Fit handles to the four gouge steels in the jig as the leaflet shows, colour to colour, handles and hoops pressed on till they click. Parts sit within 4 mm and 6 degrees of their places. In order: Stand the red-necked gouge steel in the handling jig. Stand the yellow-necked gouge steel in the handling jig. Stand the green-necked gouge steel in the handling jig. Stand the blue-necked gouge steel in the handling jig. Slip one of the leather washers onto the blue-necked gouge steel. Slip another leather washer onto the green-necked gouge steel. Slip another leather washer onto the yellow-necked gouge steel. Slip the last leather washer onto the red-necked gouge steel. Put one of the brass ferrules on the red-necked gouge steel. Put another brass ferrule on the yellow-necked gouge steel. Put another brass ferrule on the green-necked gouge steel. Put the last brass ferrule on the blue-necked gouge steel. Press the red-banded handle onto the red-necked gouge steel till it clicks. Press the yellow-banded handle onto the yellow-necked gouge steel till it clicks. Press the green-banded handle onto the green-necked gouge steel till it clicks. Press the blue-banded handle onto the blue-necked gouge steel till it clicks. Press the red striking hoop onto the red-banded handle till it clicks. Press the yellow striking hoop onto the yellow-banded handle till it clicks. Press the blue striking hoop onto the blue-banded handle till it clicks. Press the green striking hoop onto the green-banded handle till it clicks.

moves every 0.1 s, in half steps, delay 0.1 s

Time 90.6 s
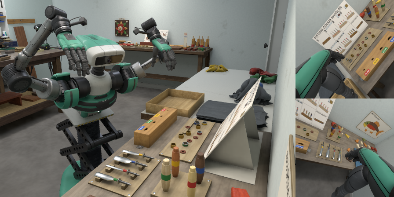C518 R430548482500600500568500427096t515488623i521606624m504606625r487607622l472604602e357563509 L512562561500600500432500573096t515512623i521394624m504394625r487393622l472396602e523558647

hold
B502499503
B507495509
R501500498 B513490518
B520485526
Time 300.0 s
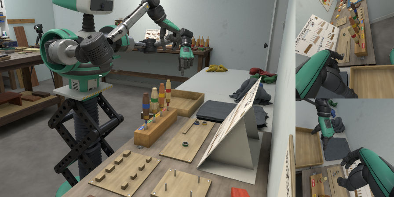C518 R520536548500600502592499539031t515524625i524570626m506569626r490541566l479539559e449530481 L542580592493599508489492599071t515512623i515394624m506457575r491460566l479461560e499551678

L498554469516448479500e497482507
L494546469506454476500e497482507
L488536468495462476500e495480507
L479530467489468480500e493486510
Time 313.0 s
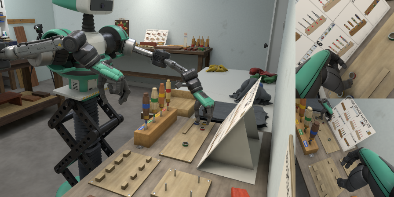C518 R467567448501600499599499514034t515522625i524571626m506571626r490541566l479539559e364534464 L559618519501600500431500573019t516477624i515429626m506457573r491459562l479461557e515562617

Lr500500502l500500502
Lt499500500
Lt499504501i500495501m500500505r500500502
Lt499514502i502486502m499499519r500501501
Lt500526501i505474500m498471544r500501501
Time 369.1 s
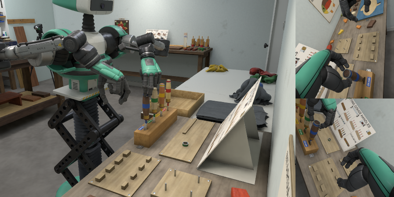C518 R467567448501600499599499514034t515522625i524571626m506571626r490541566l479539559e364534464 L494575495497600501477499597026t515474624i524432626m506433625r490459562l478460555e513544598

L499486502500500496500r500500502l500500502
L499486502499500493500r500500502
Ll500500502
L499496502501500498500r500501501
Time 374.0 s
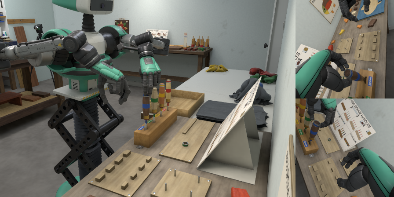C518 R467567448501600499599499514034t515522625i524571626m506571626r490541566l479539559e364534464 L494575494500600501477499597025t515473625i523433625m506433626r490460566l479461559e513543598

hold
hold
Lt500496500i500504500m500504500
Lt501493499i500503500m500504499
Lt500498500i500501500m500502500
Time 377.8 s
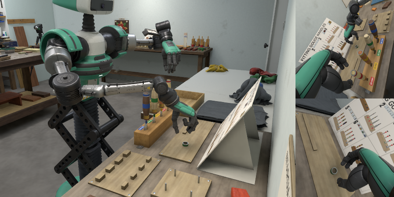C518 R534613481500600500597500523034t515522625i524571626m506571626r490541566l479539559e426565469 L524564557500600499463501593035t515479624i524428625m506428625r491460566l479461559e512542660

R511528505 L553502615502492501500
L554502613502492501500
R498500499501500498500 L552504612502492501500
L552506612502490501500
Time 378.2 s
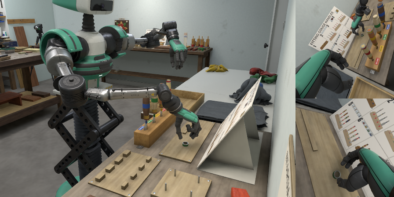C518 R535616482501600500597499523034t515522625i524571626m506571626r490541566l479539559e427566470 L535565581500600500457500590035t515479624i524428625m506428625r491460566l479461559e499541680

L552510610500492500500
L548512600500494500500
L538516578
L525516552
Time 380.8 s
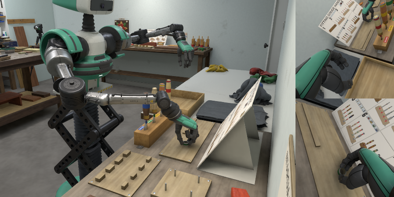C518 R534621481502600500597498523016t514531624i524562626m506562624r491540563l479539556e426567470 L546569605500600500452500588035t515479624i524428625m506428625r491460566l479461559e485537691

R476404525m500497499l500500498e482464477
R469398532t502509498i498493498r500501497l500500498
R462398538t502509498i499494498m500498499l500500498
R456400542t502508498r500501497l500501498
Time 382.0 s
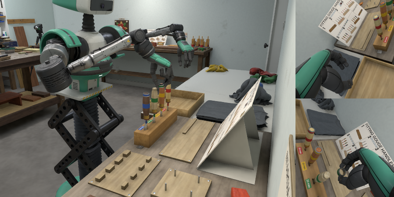C518 R507566508502600500597498523019t515529624i524562626m506563625r490541560l479540555e415549460 L546569605500600500452500588035t515479624i524428625m506428625r491460566l479461559e485537691

R481524518t502510498i499494498m500497499r500501498l500501498
R492520508
Rt502512497i499492498m500496499r500501497
Rt502511497l500501498
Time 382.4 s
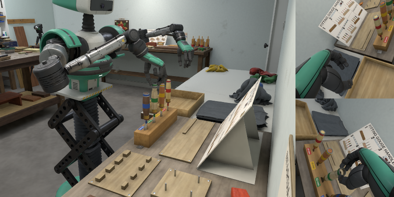C518 R503569512502600500597498523017t515530624i524562626m506562625r490542559l479541553e413550460 L546569605500600500452500588035t515479624i524428625m506428625r491460566l479461559e485537691

Rt501509497i499493498m500497499r499501498
R500502500t501506498i499495498m500499499
R499506497502500501500t501505499m500499500
R500512496t502507499r500500501l501500501
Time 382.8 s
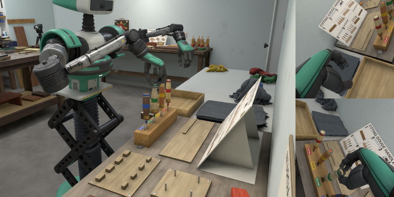C518 R503569512501600500597499523017t515530624i524562626m506562624r490543557l478542552e413550460 L546569605500600500452500588035t515479624i524428625m506428625r491460566l479461559e485537691

R501512498t502511497i498493498m500497499
R500512500t502512497m500496498r500500499l500500499
R500510500t502511497l500500499
R500510500t502509498m500497499
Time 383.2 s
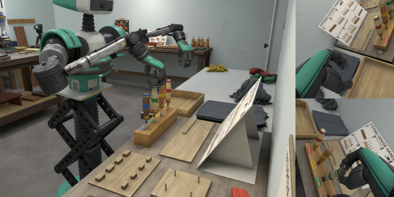C518 R503572512501600501597499523017t515530624i524562626m506562624r490543557l478542552e412551460 L546569605500600500452500588035t515479624i524428625m506428625r491460566l479461559e485537691

R499510502t501507499i499494499m500499500
R499508502t501506499i499495499
Rr500500501
Rt501504499i499496499m500499500r500500502l501499501
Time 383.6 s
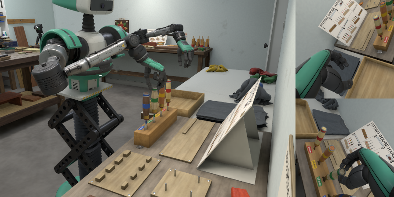C518 R503574512501600501597499523018t515530625i524562626m506562625r490543556l478541551e412552460 L546569605500600500452500588035t515479624i524428625m506428625r491460566l479461559e485537691

Rr500499503l501499502
Ri500496499l501499502
Rt501503499i500498499m500500499l500500501
Rt500501500i500499500m500500499r500501499l500500499
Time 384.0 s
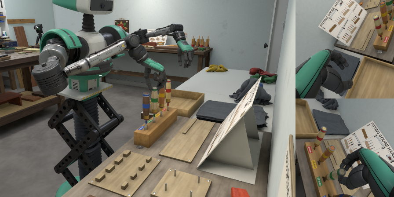C518 R503574512501600501597499523018t515529625i524562626m506562625r490542559l479540553e412552460 L546569605500600500452500588035t515479624i524428625m506428625r491460566l479461559e485537691

Rt500499500i499501500m500501500
Rt500499500i499502500m500502501
Rt500498500i500502500m500502501r500500499
Rt500497500i500503500m500503500
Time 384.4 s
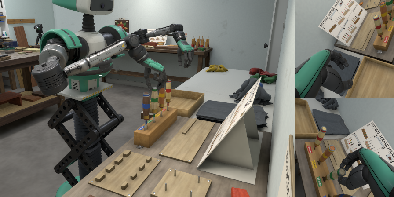C518 R503574512501600501597499523021t515528625i523564626m506564625r490543558l478540552e412552460 L546569605500600500452500588035t515479624i524428625m506428625r491460566l479461559e485537691

Rt500498500i500504500r500499501l500500501
Rt501500500i500502500l501499502
Rr500500502l501499505
R498494499i500499499r500497504
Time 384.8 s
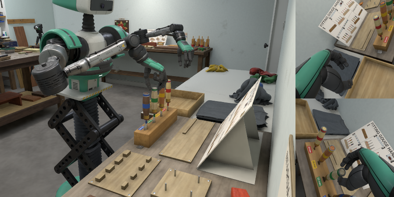C518 R503574512501600501597499523026t515526625i524568626m506566625r490542559l479540554e412552460 L546569605500600500452500588035t515479624i524428625m506428625r491460566l479461559e485537691

R498488499r500497504l500500503
R498486499499500502500t500501500r500498503l500500502
R498488499r500500502l500500502
hold
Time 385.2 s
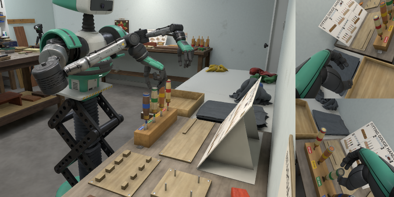C518 R503572512500600501597500523025t515527625i523566625m506566625r490539563l479539558e413551460 L546569605500600500452500588035t515479624i524428625m506428625r491460566l479461559e485537691

Rr500501501
Rr500501501
Rr500501501
Rt500505499i500497500m500497500
R499498502i500496500m500496500r500500501
R501498503t500505500i500496500m500496500
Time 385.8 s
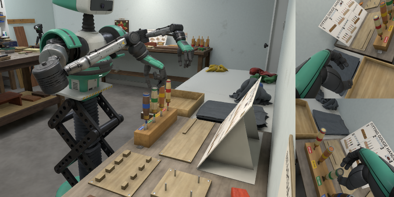C518 R503571512500600501597500523020t515530624i524565625m506565625r490540565l479539559e413551460 L546569605500600500452500588035t515479624i524428625m506428625r491460566l479461559e485537691

Rt499500500i500501500m499500500
R500500500t501510497i499495499m500495498r500500499l500500499
Rt500501500i500498500m500498500r500501500l500500501
Rt501509498i500496499m500496499r500500499l500500499
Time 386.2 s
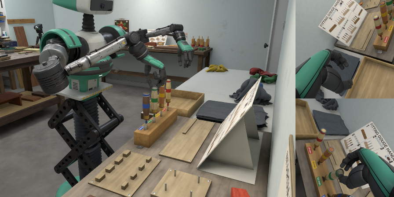C518 R503571512500600501597500523009t516536623i523561625m506560624r490540565l478539559e413551460 L546569605500600500452500588035t515479624i524428625m506428625r491460566l479461559e485537691

Rt499495502i501502501m500502502l501500500
Rt499496501i500501501m500502501r500500501l501500500
Rm500501501r500500501
Ri500499500l500500501
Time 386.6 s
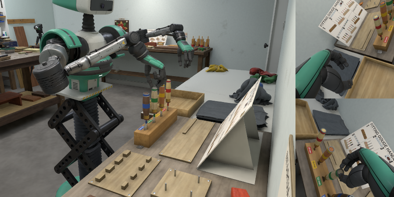C518 R503571512500600501597500523013t515533624i524561626m506560626r490540566l479539560e413551460 L546569605500600500452500588035t515479624i524428625m506428625r491460566l479461559e485537691

hold
R498502499
R497504501
R497508501
R500512500m500501500
R500518500
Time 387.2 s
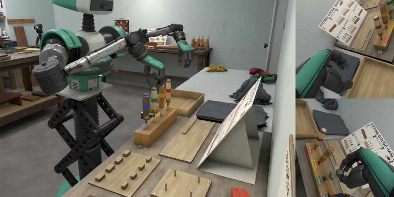C518 R503572512501600501597499523012t515533624i524561626m506559624r490540566l479539560e412551460 L546569605500600500452500588035t515479624i524428625m506428625r491460566l479461559e485537691

R498522499m500503501
R497526501m500504502
R498530499m501504503
Rm501506504
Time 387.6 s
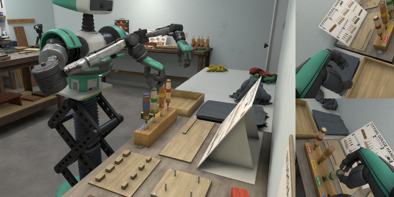C518 R503572512502600500597498523012t515533624i524561626m506558623r490540566l479539560e412551460 L546569606500600500452500588035t515479624i524428625m506428625r491460566l479461559e485537691

R498526499t501504499i500498499m500503502l500500499
R500516500t501509498i499495498m500500501r500500497l500500497
R500506500t501510497i499494498m500499501
R498498499t501504499i500498500m500501502r500500497l501500497
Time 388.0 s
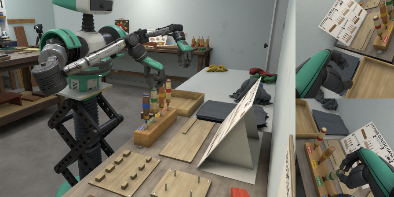C518 R503572512501600500597499523008t515536623i523558624m506559623r490540564l479539558e412551460 L546569606500600500452500588035t515479624i524428625m506428625r491460566l479461559e485537691

R498492499t501504499i500499500r500500497 L500498500
R497492501t501505499i500498500m500500501l500501498
R499494502t500495502i500503501m500502501r500501500l500501500
Rr500500502l500499503
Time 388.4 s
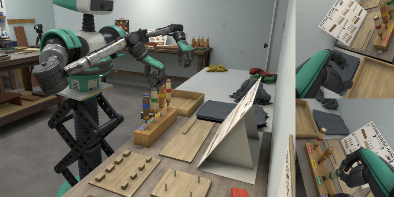C518 R503571512500600501597500523003t516540622i523556624m506559624r490540561l479540555e413551460 L546569605500600500452500588035t515479624i524428625m506428625r491460566l479461559e485537691

Rr500499503
Rr500500502
Rr500500502l500500502
Rt500495500i500505500m500504500
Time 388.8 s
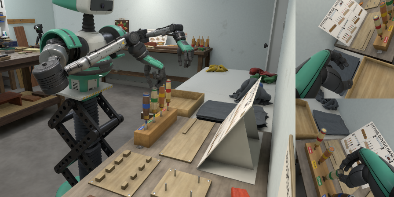C518 R503571512500600501597500523012t515533625i523560626m506561625r491540564l479539558e413551460 L546569605500600500452500588035t515479624i524428625m506428625r491460566l479461559e485537691

Rt500494500i500506500m500506500r499500502
hold
Rm500502500
hold
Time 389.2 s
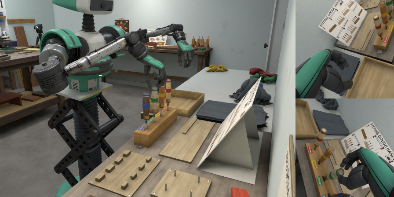C518 R503571512500600501597500523024t515528625i523566626m506567625r490540566l479539560e413551460 L546569605500600500452500588035t515479624i524428625m506428625r491460566l479461559e485537691

hold
R500502500
R501508498498500499500
R503514499
R503514499e493498497
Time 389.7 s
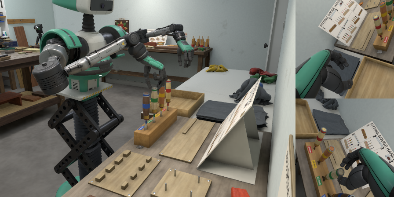C518 R503573512501600500597500523024t515528624i523566626m506567625r490540566l479539560e413551460 L546569605500600500452500588035t515479624i524428625m506428625r491460566l479461559e485537691

R503512499
hold
hold
hold
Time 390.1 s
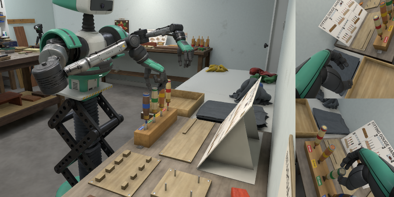C518 R503574512501600500597500523024t515528624i523566626m506567625r490540566l479539560e412551460 L546569605500600500452500588035t515479624i524428625m506428625r491460566l479461559e485537691

Rt500504500i500495500m500496500
hold
Rt500504499i500498499m500499500
Rt501512497i499495498m500497499r500501498l500501498
Rt502520494i499491497m500494497r500500497l501500497
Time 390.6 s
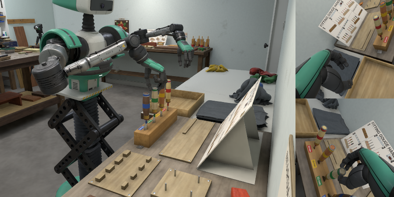C518 R503574512501600500597499523018t515531624i524564625m506564625r490540566l478539559e412551460 L546569605500600500452500588035t515479624i524428625m506428625r491460566l479461559e485537691

Rt502521492i498489496m500492496l501500497
R499496502t502519493i498488496r500500497l501501497
R499492502t501513496i498490497m500494498r500500497l501501497
R499488502t501514496r500500497
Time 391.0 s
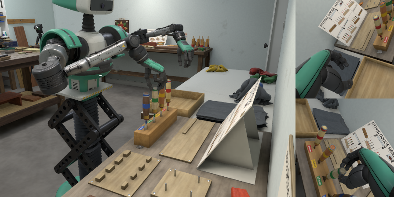C518 R503574512501600500597499523016t515532624i524564625m506563624r490540562l479540555e412551460 L546569605500600500452500588035t515479624i524428625m506428625r491460566l479461559e485537691

R500486500r500501497l500500498
R500486500r500501497l500500498
R500490500t501512497i499492498m499496499l500500498
Rt501514496i499491498m499495498r500501498l500501498
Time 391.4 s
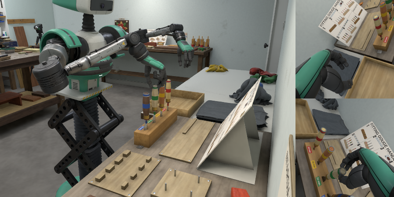C518 R503571512501600500597499523017t515532624i524564625m506563625r490541558l479540552e413550460 L546569605500600500452500588035t515479624i524428625m506428625r491460566l479461559e485537691

Rt502515495r500501498
Rt502516495i499490497m500494498
R498506499t501509498i499494499m500497499
R496518498t500501500i500499500m500499500r500500501
R496522498t500499500i500501500m500501500l500499501
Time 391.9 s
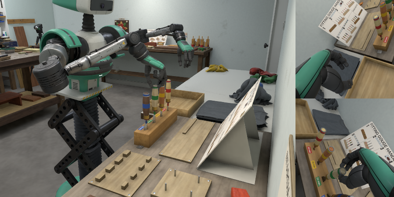C518 R503572512501600500597499523017t515531624i524564626m506563625r490541557l478541551e412551460 L546569605500600500452500588035t515479624i524428625m506428625r491460566l479461559e485537691

Rt500499500i500502500m500502500
Rt500498500i499503500m500503500
Rt500498500i499503500m500503500
R500490500t500492499i500507499m500508500r500500502l501500502
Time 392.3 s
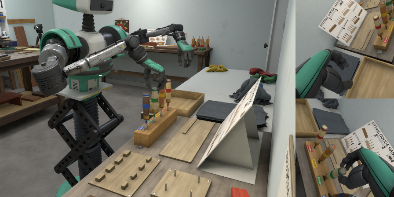C518 R503575512501600500597499523022t515529625i524567626m506565625r490541558l478540552e412551460 L546569605500600500452500588035t515479624i524428625m506428625r491460566l479461559e485537691

R499468497t500490499i500507499m500508500r500498503
R487452479t500492500r500499506l501499505
R468452447500502500500l500499504
R452462416500504500500m501501500l500499504
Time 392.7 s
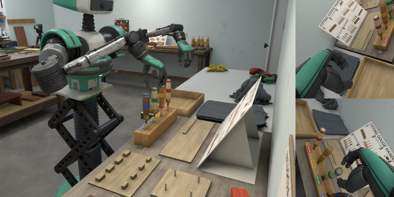C518 R501568508501600500597499523039t515520624i524574625m506573625r490540562l479539556e408548459 L546569606500600500452500588035t515479624i524428625m506428625r491460566l479461559e485537691

R440474398500504500500r500500502
R435486389500504500500r500500502
R436492387500504500500l500500501
R438496388500506500500
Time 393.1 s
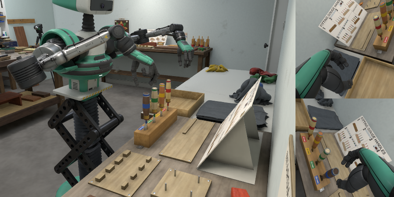C518 R488563486502600500598499520040t515519624i524574625m507574625r490540565l479539559e386543458 L546569605500600500452500588035t515479624i524428625m506428625r491460566l479461559e485537691

R438498388
R437504390499504502500
R436510391501506503500
R444514404
